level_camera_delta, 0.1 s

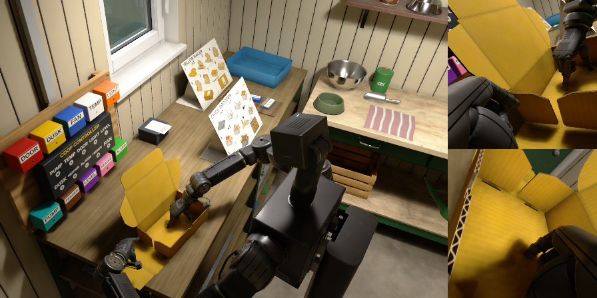R -108 1200 959, -1 100 0, -88 -1 -48, 61, tips 13 -11 103, 13 87 104, 5 37 62, -8 33 56, -18 32 50. L -234 1129 764, 32 89 34, 19 29 -94, 61, tips 13 11 103, 13 -88 104, 5 -36 62, -8 -34 55, -18 -33 50. Base. Camera 1210, 4 64 77, 100 -6 0

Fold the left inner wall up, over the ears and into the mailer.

R502510501500500499485t502511502i501489502m500500500r500500500l500500501 L496496494497518517499t500500500i500499499m500500501r500500501l500500501
